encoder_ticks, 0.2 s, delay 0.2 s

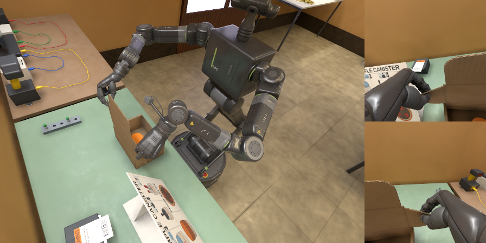R joints 76 45 -74 98 47 -60 94, 608 -157 1015, 23 49 -84, 91 -42 0, 0, tips 14 41 124, 23 52 125, 5 56 126, -10 41 58, -21 41 53. L joints 65 30 -52 93 35 -85 76, 608 140 1016, 15 -30 -94, -91 -42 -1, 0, tips 13 -38 124, 23 -49 125, 5 -53 125, -10 -40 58, -21 -39 53. Torso joints 320. Base. Camera 774 483 1648, -47 -46 -76, -80 59 14
2912,2559,1207,3159,2580,1364,3115,0,14,41,124,23,52,125,5,56,126,-10,41,58,-21,41,53,2787,2387,1459,3105,2448,1077,2913,0,13,-38,124,23,-49,125,5,-53,125,-10,-40,58,-21,-39,53,320,0,0,2048

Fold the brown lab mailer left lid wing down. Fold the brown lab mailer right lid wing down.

2914,2502,1193,3226,2451,1158,3368,0,17,57,118,22,45,122,5,45,120,-10,42,57,-21,42,51,2760,2348,1455,3166,2331,959,3139,0,17,-55,117,22,-43,123,5,-44,121,-11,-42,57,-21,-40,52,319,0,0,2048
